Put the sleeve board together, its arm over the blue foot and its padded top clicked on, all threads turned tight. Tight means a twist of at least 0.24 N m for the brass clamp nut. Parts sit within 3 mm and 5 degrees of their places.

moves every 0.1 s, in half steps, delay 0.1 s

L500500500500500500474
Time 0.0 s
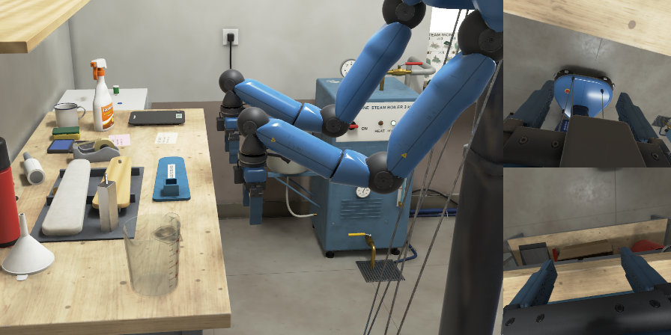C522 R486663686500600500516500401094e561630673 L501663586500600500484500599094e576628570

R497498480500514503500 L494490482499510508500
R492494449499534506500 L487474455500526520500
R487490415494556502500 L480462433501540529500
R484486387484576499500 L477454422500546534500
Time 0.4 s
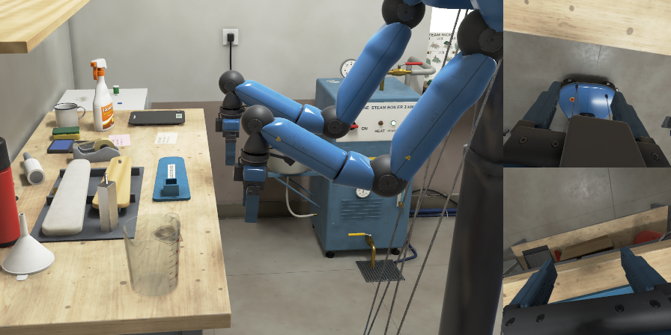C522 R484662675498600498491498400094e561630670 L499658577487599501502499600068e580630566

R484486373474586492500 L475452422503548535500
R486488369466588480500 L477454428507546532500
R486486373462582468500 L478458437508542531500
R488484379465574459500 L481464447509536526500
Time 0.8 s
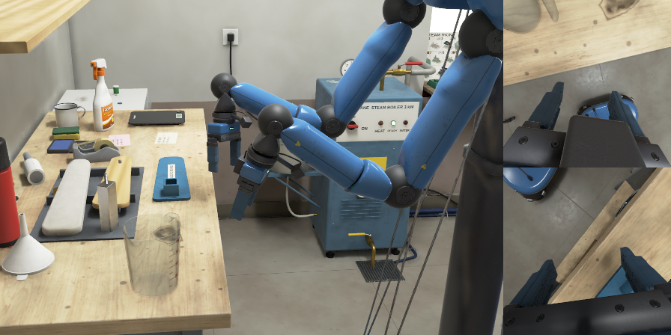C522 R482660650502598480438486423094e557628666 L494649562467593512533499594068e583632560

R489484387468566454500 L485470456510530520500
R490486398473556460500 L490478470506520515500
R490486408477552472500 L496486481503512508500
R487486415478550484500
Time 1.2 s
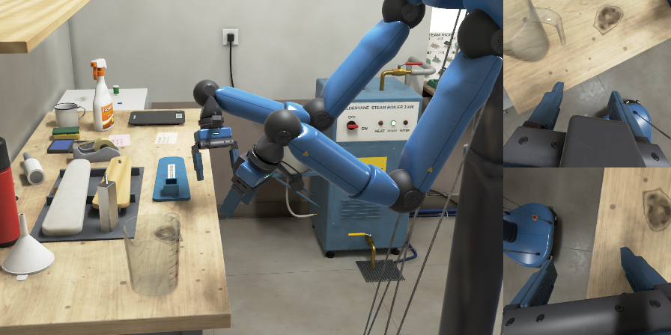C522 R479657626515588455407498464094e548622661 L491643554458587525551500586068e584632553

R484488425478550494500
R485490432480546500500
R487492442484538502500
R490494456488530501500
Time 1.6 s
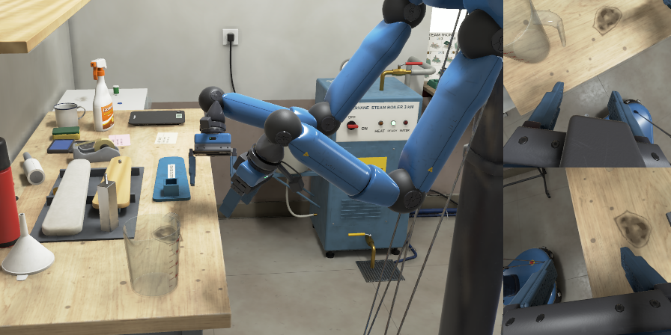C522 R476655609501580440400500499094e552624658 L491643553458587526552500585068e584632553

R491494472491522502500
R495498486 L500500500501500502500
R498498497
hold
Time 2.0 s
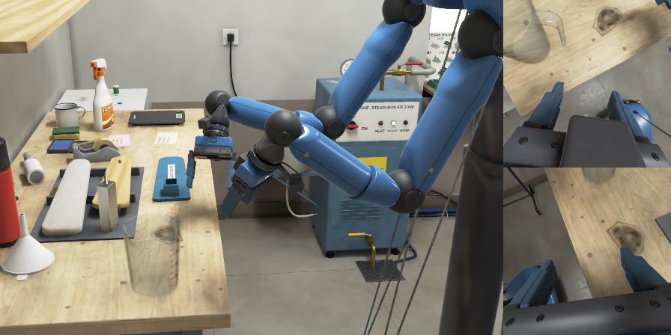C522 R474654604492577436401500512094e555626657 L491643553457586526552500585068e584632553

hold
hold
hold
B501497501
R501500502499500498500 B503490503
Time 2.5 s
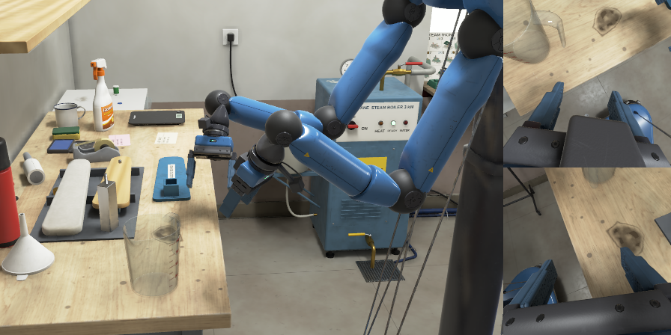C522 R474654604492577436401500512094e555626657 L491643553457586526552500585068e584632553

B506482505
B509475507
B512468509
R496502505500500500500 L496500505 B514460510
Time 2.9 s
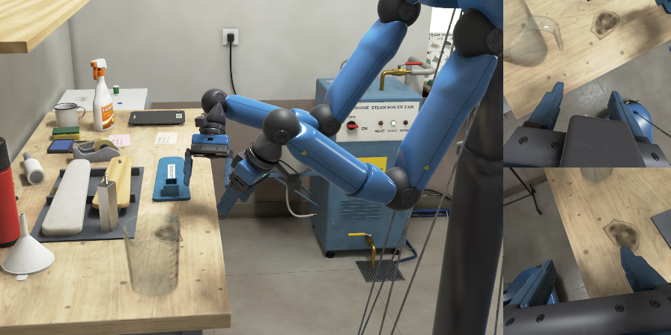C522 R471654608493577436401500510094e551626663 L489643557456586526551500586068e581632559

R498500501 B516454512
B519449515
B520445516
B521441516
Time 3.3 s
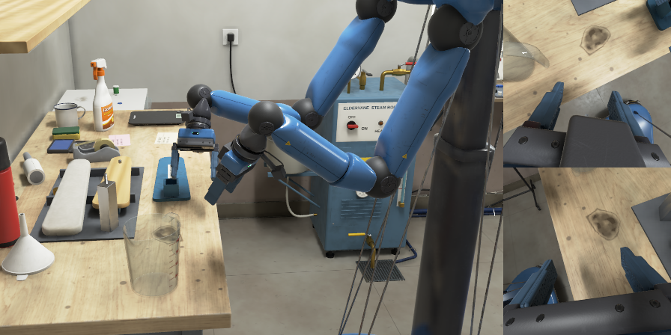C522 R461654620496577436400500507094e539626678 L481643571456586524548500588068e573632575

B522438517
B524437518
B524436518
B524435518
